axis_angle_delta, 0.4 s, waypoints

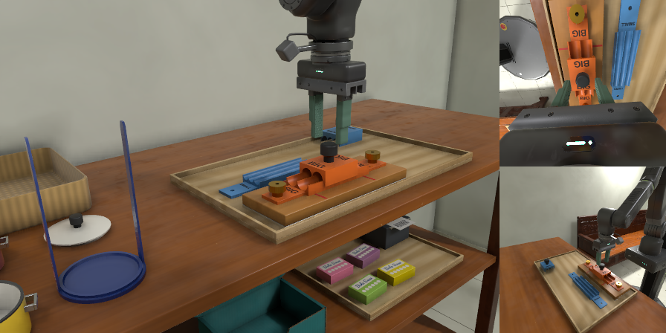R 546 49 118, 0 0 -100, 99 11 0, 46. Camera -15 535 322, 81 -47 -33, -52 -86 -4

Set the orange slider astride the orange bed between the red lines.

position: -0.1 -0.1 6.3
